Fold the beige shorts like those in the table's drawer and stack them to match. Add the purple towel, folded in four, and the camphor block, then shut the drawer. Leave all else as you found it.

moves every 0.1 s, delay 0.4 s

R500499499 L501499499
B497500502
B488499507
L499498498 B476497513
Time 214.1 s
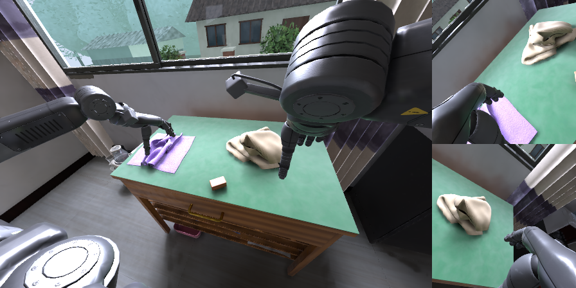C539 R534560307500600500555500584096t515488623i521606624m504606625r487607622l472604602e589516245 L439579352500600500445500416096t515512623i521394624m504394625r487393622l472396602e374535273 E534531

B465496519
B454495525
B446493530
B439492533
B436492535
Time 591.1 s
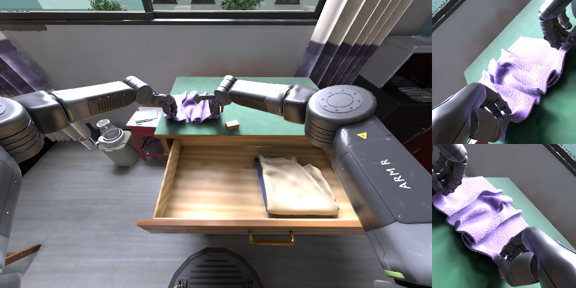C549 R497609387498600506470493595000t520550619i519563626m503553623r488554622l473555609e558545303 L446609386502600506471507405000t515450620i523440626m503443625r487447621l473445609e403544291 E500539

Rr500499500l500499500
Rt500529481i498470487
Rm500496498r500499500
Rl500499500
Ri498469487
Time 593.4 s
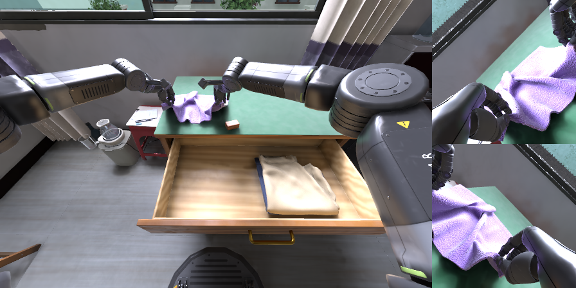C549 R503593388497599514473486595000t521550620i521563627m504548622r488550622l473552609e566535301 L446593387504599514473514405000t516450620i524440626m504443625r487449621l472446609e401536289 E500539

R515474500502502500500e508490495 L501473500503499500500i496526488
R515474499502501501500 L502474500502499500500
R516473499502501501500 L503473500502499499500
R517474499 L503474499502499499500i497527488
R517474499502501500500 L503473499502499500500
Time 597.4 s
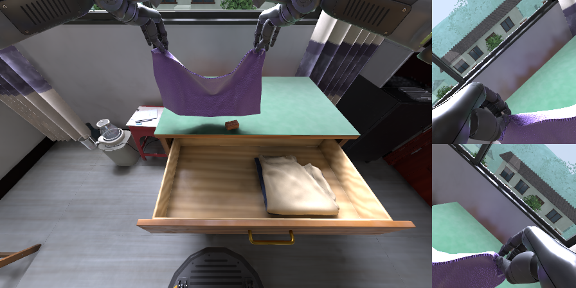C549 R536541388494596529481471594000t521551620i521563627m504548622r488550622l473552609e588516287 L453541389506596529481529406000t514450620i522440626m503443625r487449621l472447609e407516284 E500539

hold
hold
hold
hold
hold
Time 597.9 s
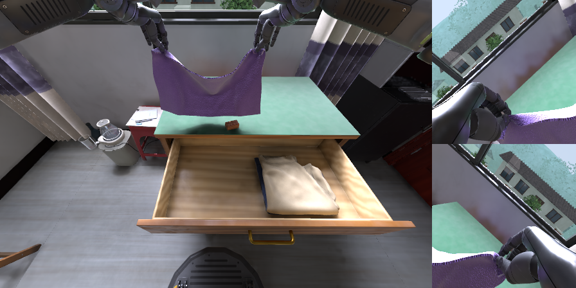C549 R536541388494596529481471594000t521551620i521563627m504548622r488550622l473552609e588516287 L453541389506596529481529406000t514450620i522440626m503443625r487449621l472447609e407516284 E500539

hold
hold
hold
hold
hold
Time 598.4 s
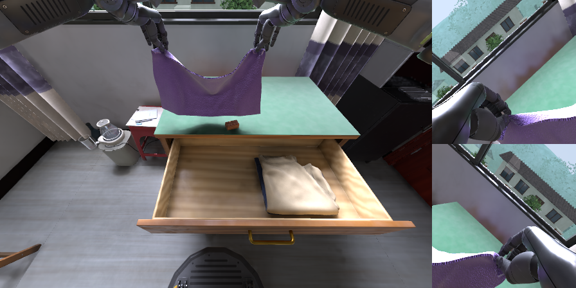C549 R536541388494596529481471594000t521551620i521563627m504548622r488550622l473552609e588516287 L453541389506596529481529406000t514450620i522440626m503443625r487449621l472447609e407516284 E500539

hold
hold
R505499499501501500500 L500498498501499500500
R510499499501502500500 L500498498501498500500
R515498498500503500500 L500498498500497500500
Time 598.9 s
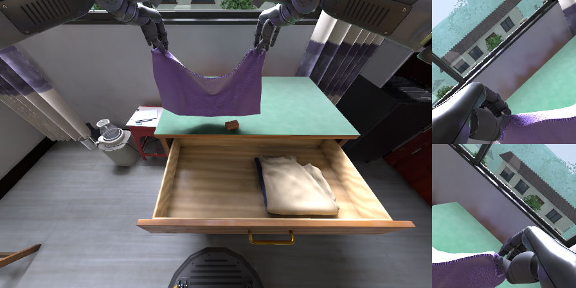C549 R536541388494596529481471594000t521551620i521563627m504548622r488550622l473552609e588516287 L453541389506596529481529406000t514450620i522440626m503443625r487449621l472447609e407516284 E500539

R518498498500503500500 L500499498500496500500
R520498499500504500500e506499496 L500499499500496500500
R519499499500504500500e505498496 L500499499500496500500
R517498499500504500500 L499498498500497499500
R514499498500503500500 L499498498500497500500i498527487
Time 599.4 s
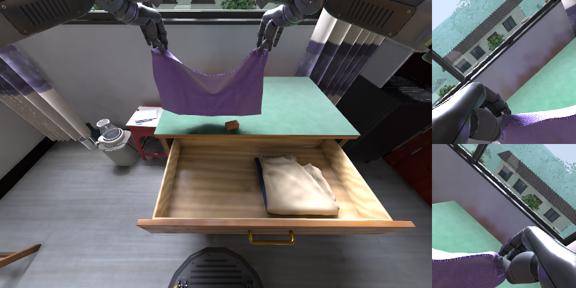C549 R539541388495595529483470594000t521551620i521563627m504548622r488550622l473552609e590516287 L453541389505595529483530406000t514450620i522440626m503444625r487449621l472447609e407515284 E500539

R510499498 L499499498500497500500
R508499499500501500500 L500499499
R505499499500501500500
hold
hold
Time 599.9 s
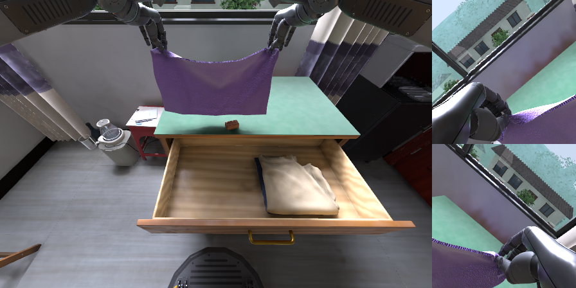C549 R548541389497595529489470595000t521551620i521563627m504548622r488550622l473552609e593515284 L452541388504595530489530405000t514450620i522440626m503444625r487449621l472447609e407514284 E500539

hold
hold
hold
R499498499
hold
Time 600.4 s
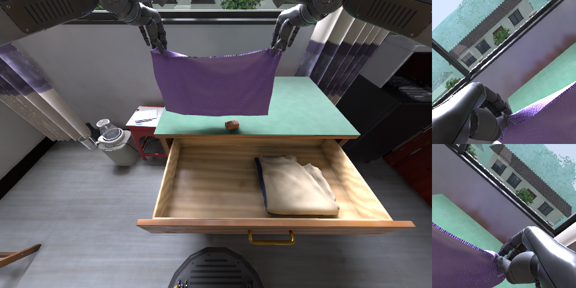C549 R550541389497596529490470595000t521551620i521563627m504548622r488550622l473552609e594515284 L452541389503596529490530405000t514450620i522440626m503444625r487449621l472447609e408514284 E500539

Rr500499500
hold
hold
hold
hold
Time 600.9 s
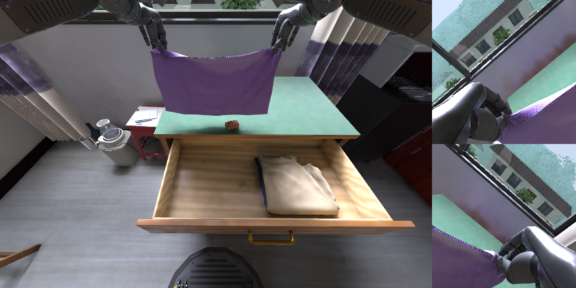C549 R550541389497596529490470595000t521551620i521563627m504548622r488550622l473552609e594515284 L452541388503596529490530405000t514450620i522440626m503444625r487449621l472447609e408514284 E500539

hold
hold
hold
B500499500
B500493500
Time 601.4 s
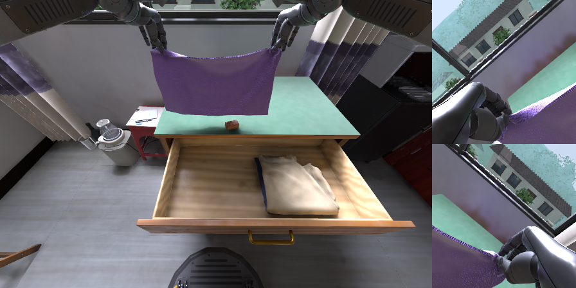C549 R550541389497596529490470595000t521551620i521563627m504548622r488549622l473552609e594515284 L452541388503596529490530405000t514450620i522440626m503444625r487449621l472447609e408514284 E500539

B500484500
B500474500
B500464500
B500455499
B500448499
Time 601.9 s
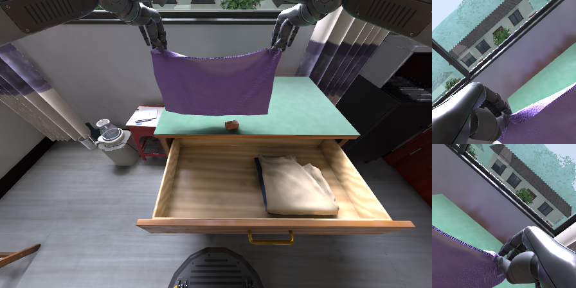C549 R550541389497596529490470595000t521551620i521563627m504548622r488549622l473552609e595515284 L452541389504595529490530405000t514450620i522440626m503444625r487449621l472447609e408514284 E500539

B501443500
B501438500
B500435500
B500433499
B500434499
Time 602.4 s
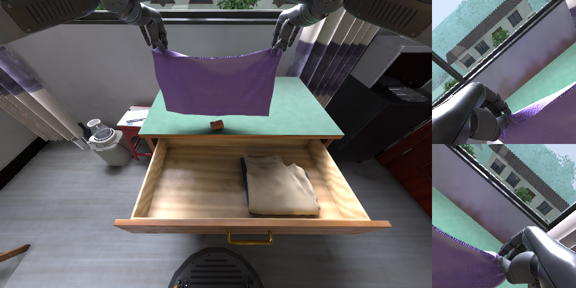C549 R550541389497596529490470595000t521551620i521563627m504548622r488549622l473552609e595516284 L453541389503596529490530405000t514450620i522440626m503444625r487449621l472447609e408514284 E500539

R500498498 B501435499
B501440500
B500444500
B500450500
B500458499
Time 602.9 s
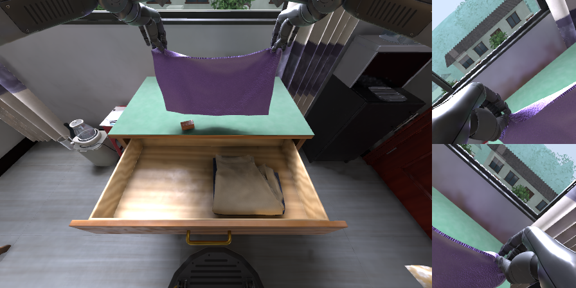C549 R550541389497595530490470595000t521551620i521563627m504548622r488549622l473552609e594515284 L452541388503595530490530405000t514450620i522440626m503444625r487449621l472447609e408514284 E500539

B500467499
B500476500
B500486501
hold
hold
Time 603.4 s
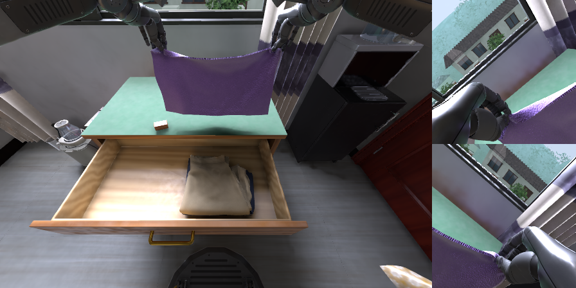C549 R549541388497595530490470595000t521551620i521563627m504548622r488549622l473552609e593515284 L452541388503596530490530405000t514449620i522440626m503444625r487449621l472447609e406514284 E500539

hold
hold
hold
hold
hold
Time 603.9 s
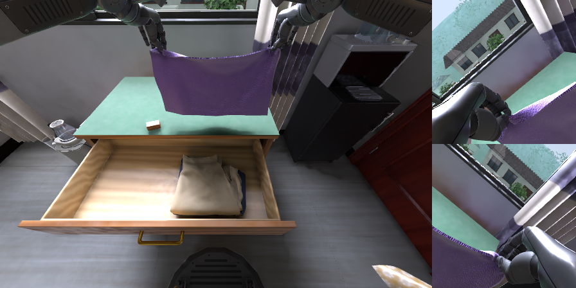C549 R549541389497596529490470595000t521551620i521563627m504548622r488549622l473552609e593515284 L452541388503596529490530405000t514449620i522440626m503444625r487449621l472447609e407514283 E500539

hold
hold
hold
hold
hold
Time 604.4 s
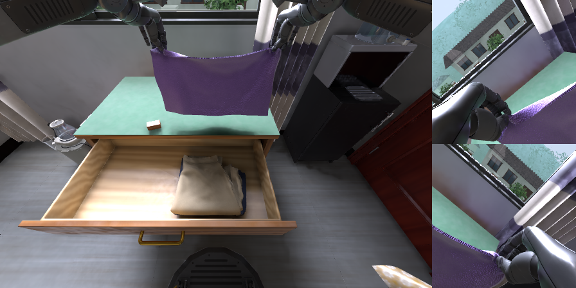C549 R550541389497596529490470595000t521551620i521563627m504548622r488549622l473552609e594515284 L452541389503596529490530405000t514449620i522440626m503444625r487449621l472447609e407514284 E500539

hold
hold
hold
hold
hold
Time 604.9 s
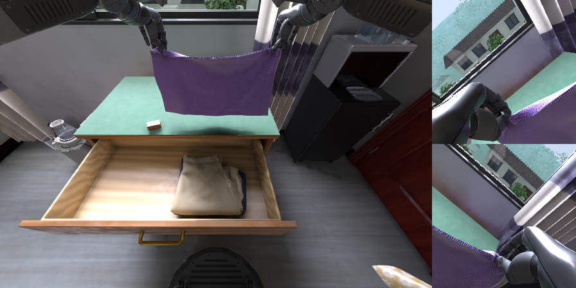C549 R550541389497596529490470595000t521551620i521563627m504548622r488549622l473552609e594515284 L452541388503595530490530405000t514449620i522440626m503444625r487449621l472447609e408514284 E500539

hold
hold
hold
hold
hold
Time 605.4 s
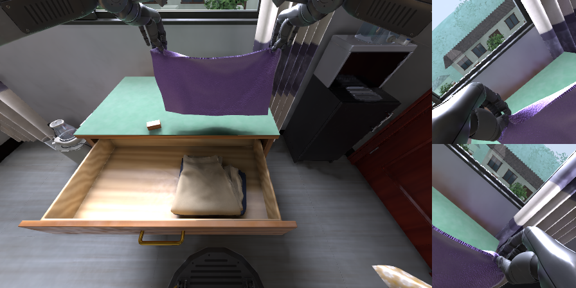C549 R550541389497596529490470595000t521551620i521563627m504548622r488549622l473552609e594515284 L452541388503595529490530405000t514449620i522440626m503444625r487449621l472447609e408514284 E500539

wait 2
R501501502 L501500502
R502503506 L501502505
R502505510 L502505509
R503505512 L503506511
R502505512 L503507512
R503506512 L503506512
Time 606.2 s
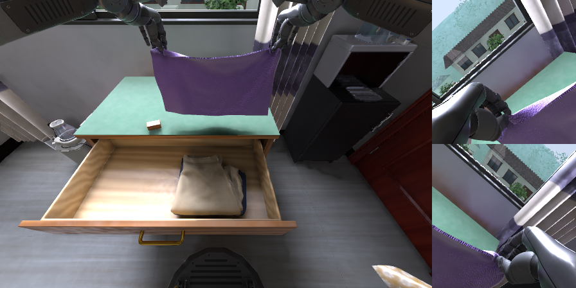C549 R550541389497595530490470595000t521551620i521563627m504548622r488549622l473552609e594516284 L452541389503595530490530405000t514449620i522440626m503444625r487449621l472447609e408514284 E500539

R503506512 L502506512
R503506512 L502505512501499500500
R503506513 L503506512
R503506513 L503506512
R503507513 L503506512
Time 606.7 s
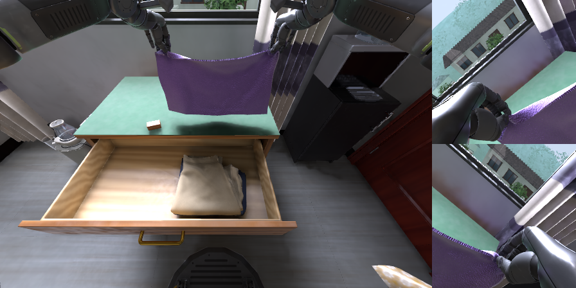C549 R551545395497596529490471595000t521551620i521563627m504548622r488549622l473552609e590519288 L454545395503596529490529405000t514449620i522440626m503444625r487449621l472447609e412517288 E500539

R503506512 L502506511
R502505510 L502505510
R502504508 L502505508
R501503506 L501503506
R501501504 L501502504
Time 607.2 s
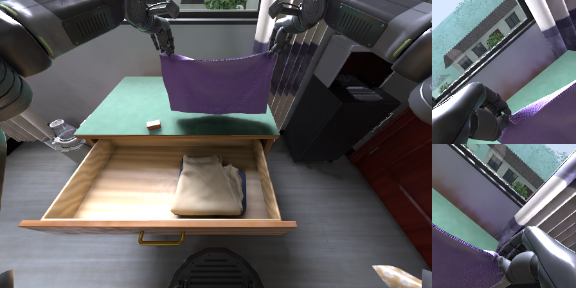C549 R553548402497596529490471595000t521551620i521563627m504548622r488549622l473552609e585523292 L455548402503595530491530405000t514449620i522440626m503444625r487449621l472447609e419521292 E500539

R500500501
hold
R500499498 L499499498500499500500
hold
R500499498500499500500
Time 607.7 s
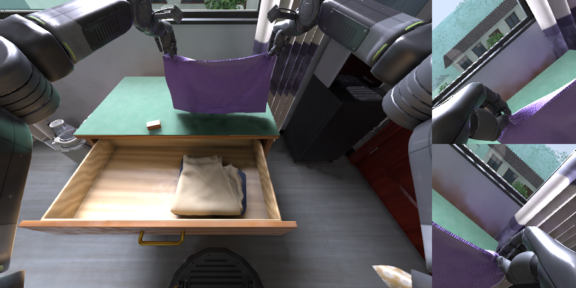C549 R553551407497596529490471595000t521551620i521563627m504548622r488549622l473552609e580526295 L456551406503595530491530405000t514449620i522440626m503444625r487449621l472447609e424524295 E500539

hold
hold
R500498498 L500498498
hold
hold
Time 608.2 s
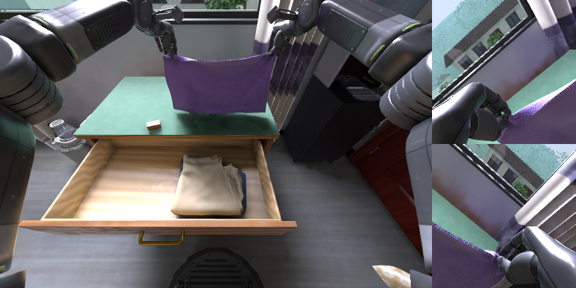C549 R553551407497596529490470595000t521551620i521563627m504548622r488549622l473552609e580527295 L456551406503595530492530405000t514449620i522440626m503444625r487449621l472447609e424525295 E500539

L500498498
hold
hold
hold
hold
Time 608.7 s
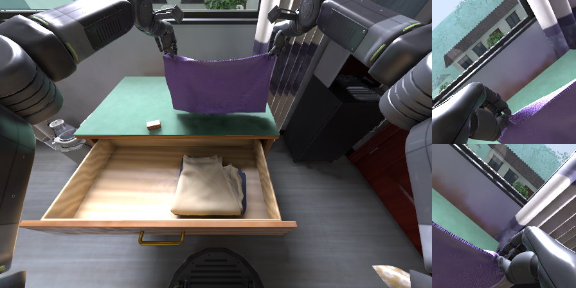C549 R554551407497596529489471595000t521551620i521563627m504548622r488549622l473552609e580527295 L456551406503595530492530405000t514449620i522440626m503444625r487449621l472447609e424524295 E500539

hold
hold
hold
R500503497 L500503497
R500508496 L500507496
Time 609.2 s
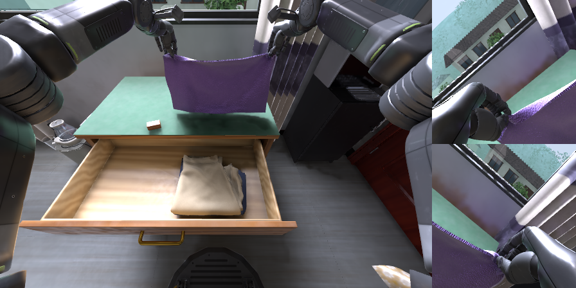C549 R554551407497596529489471595000t521551620i521563627m504548622r488549622l473552609e580527295 L456551406503595530492530405000t514449620i522440626m503444625r487449621l472447609e425524295 E500539

R500512494 L500511494
R500512492500501500500e509500497 L500512492499500500500e493500497
R501511489e512499495 L500511488
R500508486e513498495 L500508486499501500500
R500506483499500500500e514499494 L499507483
R499506482e514496492 L499507482499500501500
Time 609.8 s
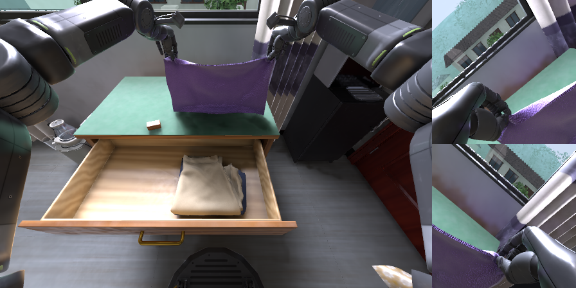C549 R554555406497596529489471595000t521551620i521563627m504548622r488549622l473552609e582527295 L456555405503595530492530405000t514449620i522440626m503444625r487449621l472447609e422525295 E500539

R500506482498500500500 L499506482
R500506482 L500505482498500500500
R500507483498500500500 L500508483
R500508484498500500500 L500508484498500500500
R500508484498500500500 L500508484498500500500
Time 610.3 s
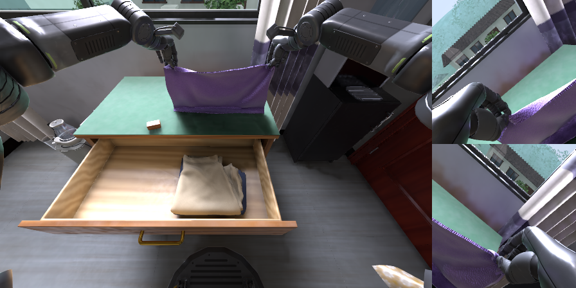C549 R554559399497596529490471595000t521551620i521563627m504548622r488549622l473552609e590526291 L456559398502596528491528405000t514449620i522440626m503444625r487449621l472447609e415522292 E500539

R500509484498500500500 L500508484497500500500
R500509484497500500500 L499509484
R500509485 L499509485498499501500
R500508485498500499500 L500509485497500500500e496498497
R499509485498500500500 L500509486497500500500
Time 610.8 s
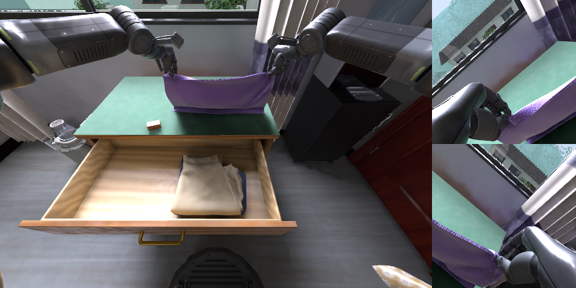C549 R554564391497597526490474596000t521551620i521563627m504548622r488549622l473552609e597525287 L456564390503597525490525404000t514449620i522440626m503443625r487449621l472447609e409521288 E500539

R500509486497500500500e505500496 L500509486498500500500
R500510487e504498496 L500510486498500501500
R500510487497500499500 L500510486498500500500
R499511486497500499500 L499511487497500500500
R500511487497500500500 L499512488497500500500
